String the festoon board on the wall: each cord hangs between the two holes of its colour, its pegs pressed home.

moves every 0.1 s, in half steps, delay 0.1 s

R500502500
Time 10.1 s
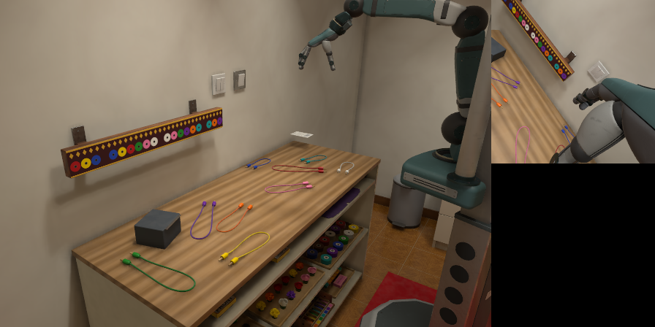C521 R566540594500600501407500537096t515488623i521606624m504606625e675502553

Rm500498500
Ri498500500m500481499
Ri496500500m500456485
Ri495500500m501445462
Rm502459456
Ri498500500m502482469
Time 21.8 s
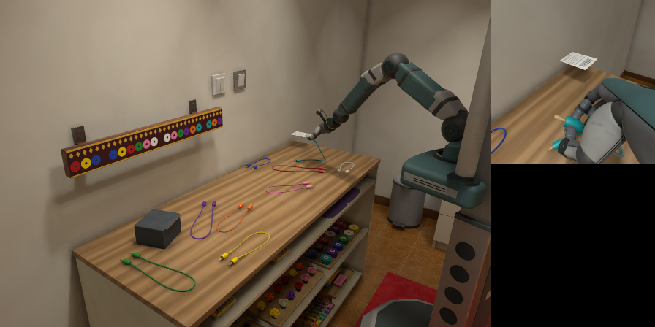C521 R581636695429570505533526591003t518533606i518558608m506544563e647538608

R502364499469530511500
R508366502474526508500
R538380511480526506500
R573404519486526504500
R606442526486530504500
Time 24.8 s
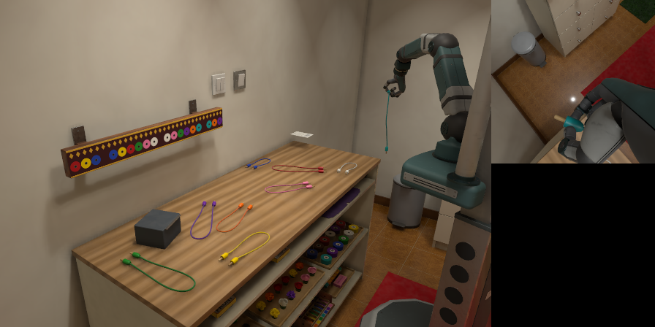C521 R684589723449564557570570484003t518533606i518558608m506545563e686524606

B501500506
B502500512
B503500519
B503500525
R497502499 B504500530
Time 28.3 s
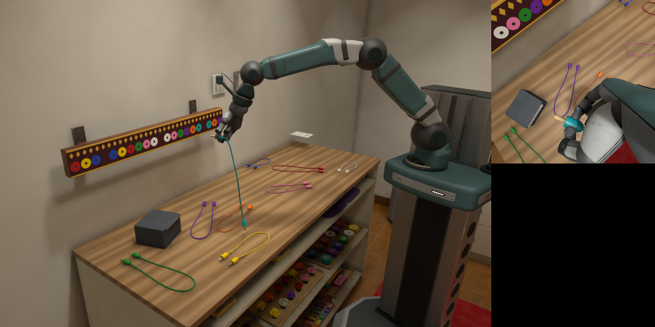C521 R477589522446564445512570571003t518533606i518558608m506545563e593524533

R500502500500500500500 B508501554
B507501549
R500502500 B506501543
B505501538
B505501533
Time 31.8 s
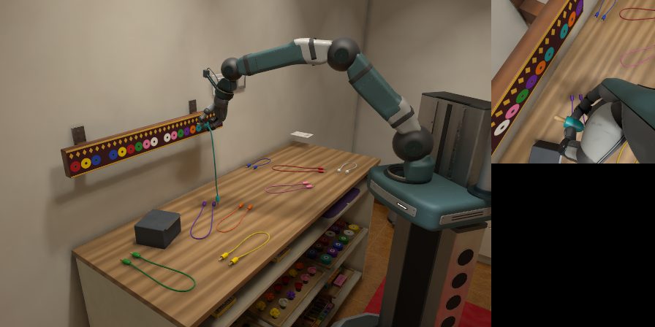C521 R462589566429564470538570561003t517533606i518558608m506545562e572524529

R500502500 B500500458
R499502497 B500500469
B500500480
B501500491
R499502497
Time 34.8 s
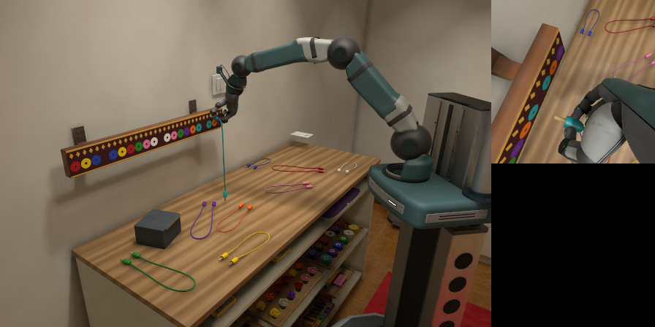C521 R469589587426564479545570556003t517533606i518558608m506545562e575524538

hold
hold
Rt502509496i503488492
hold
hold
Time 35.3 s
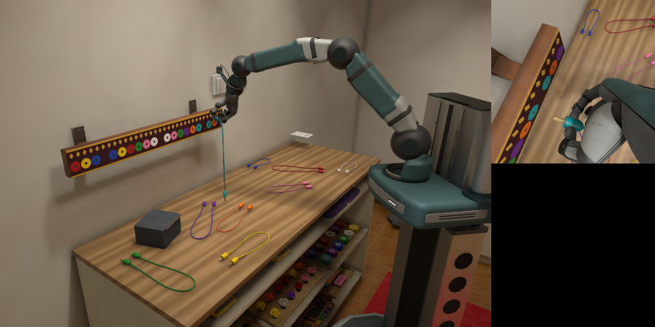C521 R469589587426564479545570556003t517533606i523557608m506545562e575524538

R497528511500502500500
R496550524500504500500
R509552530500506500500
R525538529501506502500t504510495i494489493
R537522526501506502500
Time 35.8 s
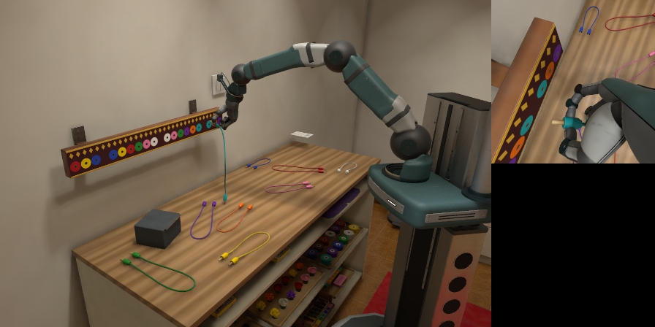C521 R470598592425564481546570554002t516533607i527556607m506545562e573526541

R534516524500506500500
R507516526
R480516529
R478510518
hold
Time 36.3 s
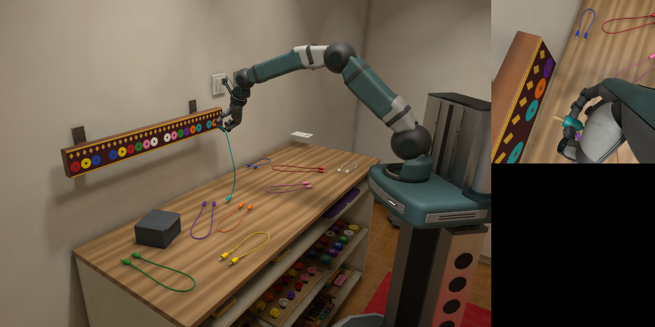C521 R472602599425564484548570553003t518533607i522557607m506545562e573527544

R502500499
hold
hold
Rt503510495i499488494
hold
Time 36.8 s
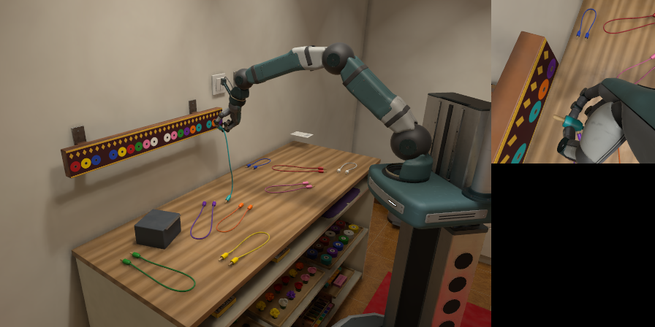C521 R472601599425564484548570553003t519533607i522557607m506545562e572529544

R490500506499502498500
R472498515496506498500i497488492
R468498517496506498500
hold
hold
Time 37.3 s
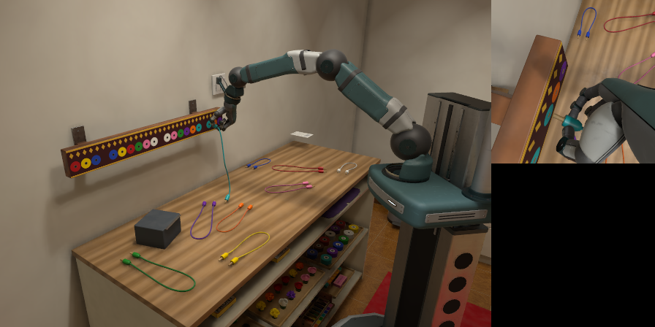C521 R467601602425565485551570550003t520533607i522557608m506545562e568534546

R502500499
hold
hold
R500502500t502511495i499488494
R500502500
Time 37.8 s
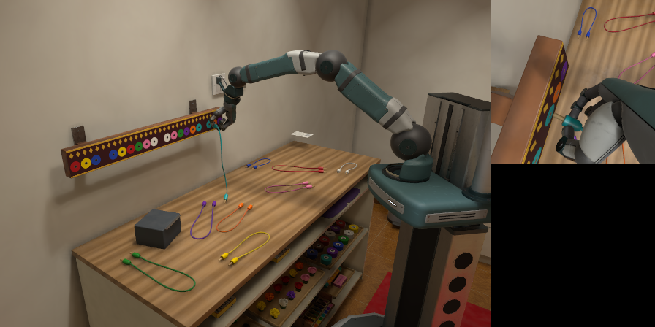C521 R467601602425564485550570550003t520533607i522557608m506545562e568534547

R497506499501498502500
R497508499504496502500
R496506500504496502500
R495502503
R496502505
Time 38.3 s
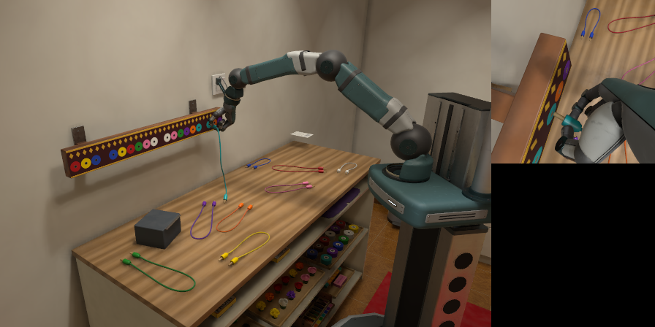C521 R466601602424564484548570552003t521533607i521557608m506545562e568534547

R496502505
R498500504
R499500503
R502498503
R503498505
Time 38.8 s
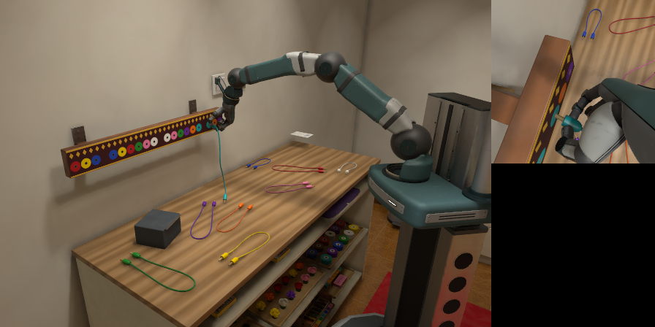C521 R465601603425564484548570553004t521532607i521557608m506545562e567535547

R503498505500502500500
R502498503
hold
hold
hold
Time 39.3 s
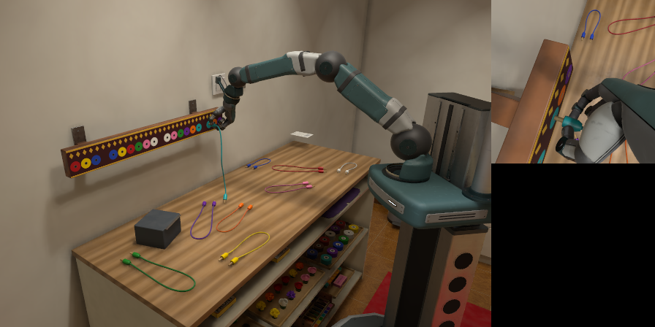C521 R466600603424564485549570552004t520532607i521557609m506545562e568535547

hold
hold
Rt502518490i501483488m500500501
Rt503526483i503477481
R499500503t503526482i504476481
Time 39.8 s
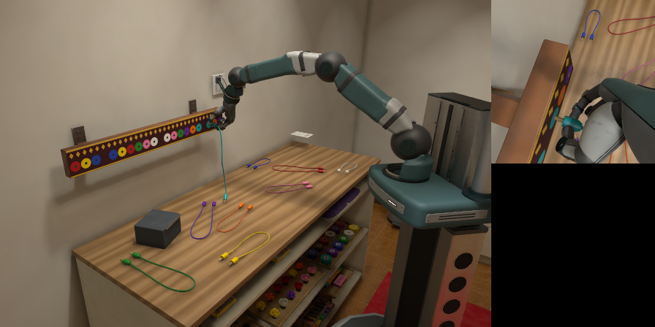C521 R466600604424564485549570552003t520533607i520557608m506545563e568535547

Rt503527482
R499500506
R497500507
R494500509
R490502511
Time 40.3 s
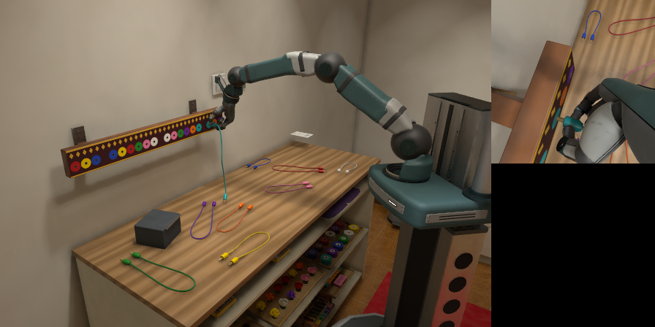C521 R465600604425564485549570552002t520533606i518557608m506545563e567536548

R490502511
R488502512
R490500511
R488500512
R488500512
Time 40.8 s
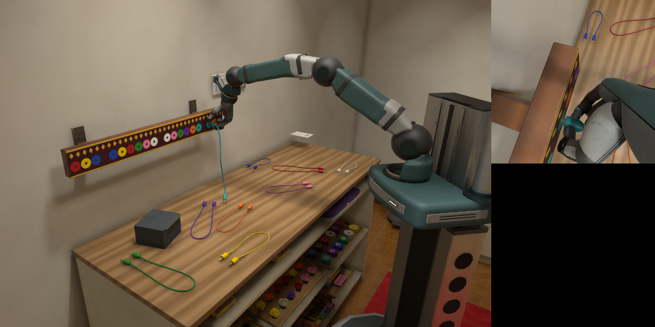C521 R464600605425564485549570552002t518534606i518557608m506545563e565539549

Rt503526482i506475481m500500499
hold
hold
hold
R496500505
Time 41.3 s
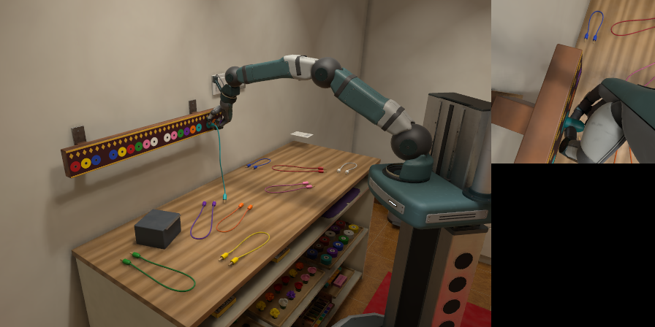C521 R463600606425564485549570552002t517534607i518557608m506545562e565540549

Rt504524484i505477483
R498500504t502512494i503488494
R499500503t500499500i500499500
R500500500t500497500i497502499
Rt499495501i494504499
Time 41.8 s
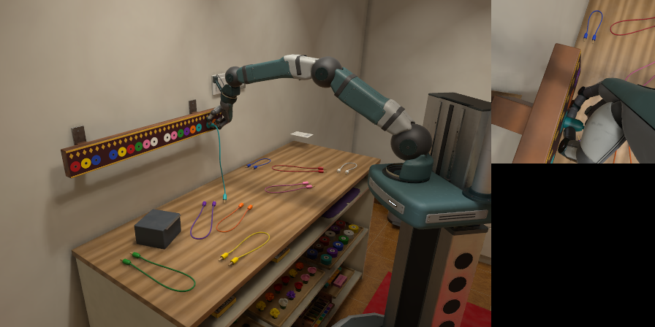C521 R463600606424564485549570552004t517533607i522559610m506545562e565540549

Rt500490499i497511498m500499504
R502502496t500490499i498511499m500499506
Rt501497499i499506499m500500506
R502502499m500500506
Rt500503500i500499500m500500505
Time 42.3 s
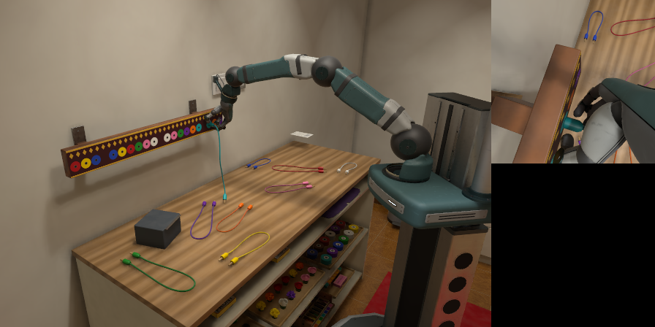C521 R463600606424564485549570552019t517523607i517570608m506544568e565539549

Rm500499505
Rt500501500
R516494499500502500500
R537482499
R557468500503500501500
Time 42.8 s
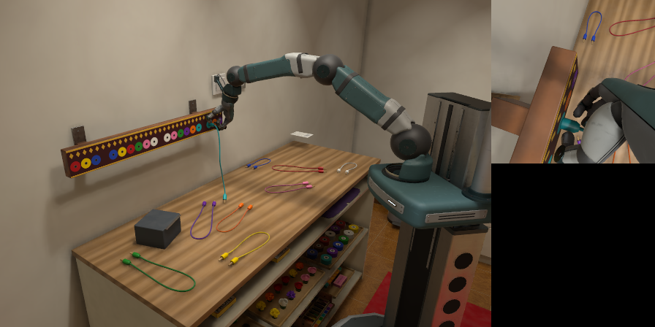C521 R465599606424564486549570552016t517525607i517569608m506543574e566538549

R569462502506496501500
R573480493513480499500
R570504480524458497500
R558524472531448497500
R541534468533446496500
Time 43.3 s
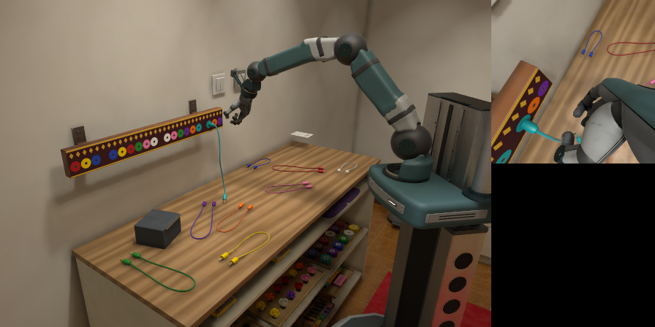C521 R483595603428566479536562570015t517525607i517569608m506543574e581521543

R530542465534444493500
R523546465534444493500
R519548462536446494500
R515550460536446494500
R510554459537446491500
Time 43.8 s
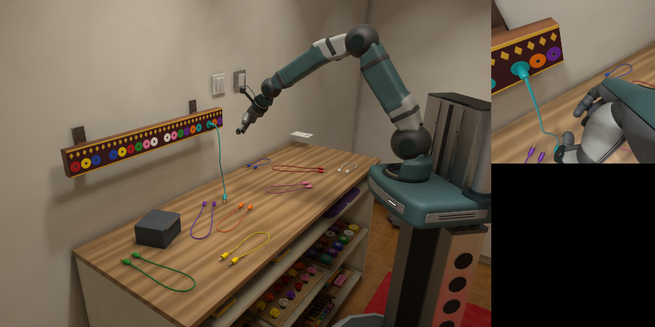C521 R491606593445578469495534594015t517525607i517569608m506543574e588515538

R504556457537448491500
R498562459537448491500
R494566459537448491500
R486572462539450490500
R479578461540450492500
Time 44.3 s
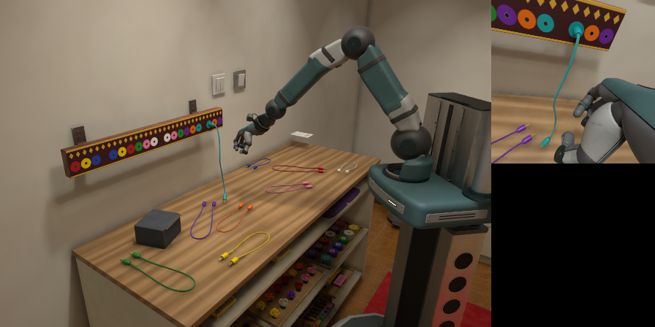C521 R492623583466591477451503587015t517525607i517569608m506543574e584517537

R474584465540450492500
R468588468541450491500
R464590475541450491500
R460590480543452490500
R458584488544454492500
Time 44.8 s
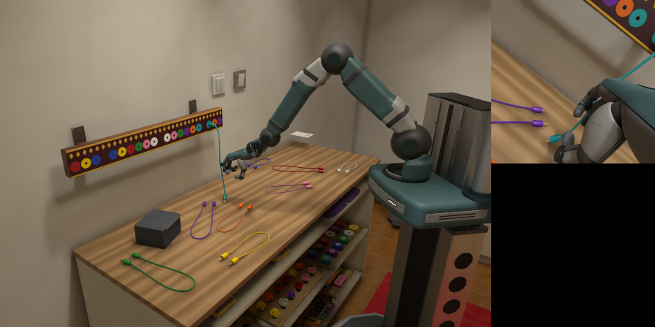C521 R485645576480598501417482553015t517525607i517569608m506543574e570528540

R458576497546456491500
R462560514548458490500
R465542526548460487500
R472520543550462486500
R478502560553464484500
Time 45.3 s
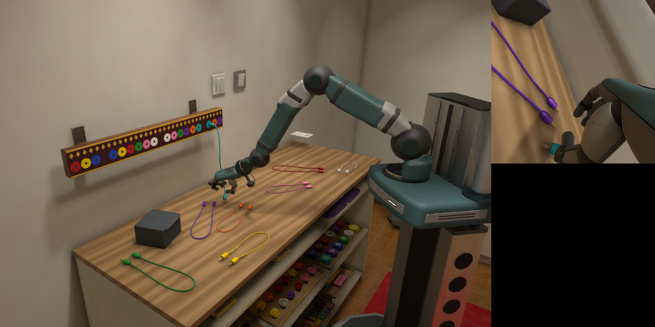C521 R475661580483592536402479507015t517525607i517569608m506543574e558544542

R487492574551468483500
R493490580548474482500
R498506565536480485500
R500528542521488492500
R501530521510496496500
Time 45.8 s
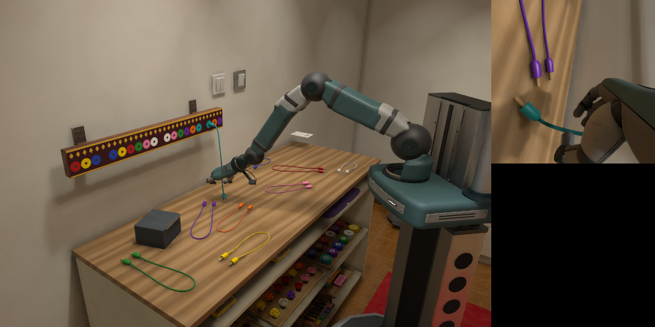C521 R472660599483574565403497477015t517525607i517569608m506543574e557551548

R500516507
hold
hold
hold
R502506492491504496500
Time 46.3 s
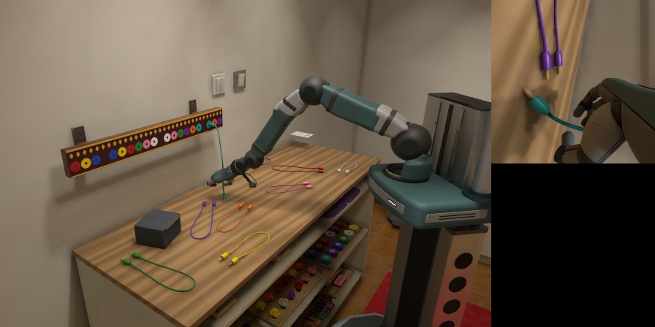C521 R472663601483572567403499476015t517525607i517569608m506543574e556554549

R504512483479508489500
R504512476466516483500
R502512473459522479500
R500512474458526474500
R501512478458528470500
